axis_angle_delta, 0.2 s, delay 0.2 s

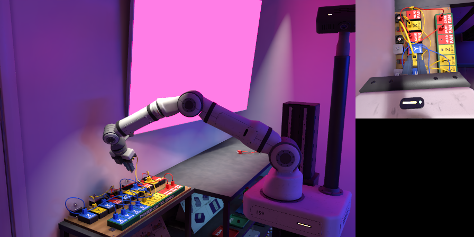R 197 -666 160, -54 -6 -84, -8 100 -2, 11. Base. Camera 1260 349 654, -81 -56 -18, -57 82 0

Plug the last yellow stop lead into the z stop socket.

position: 0.8 -1.6 -7.3; rotation: 0.28 -0.48 -0.83 2.4; gripper: 0.0
base: 0.0 0.0 0.0
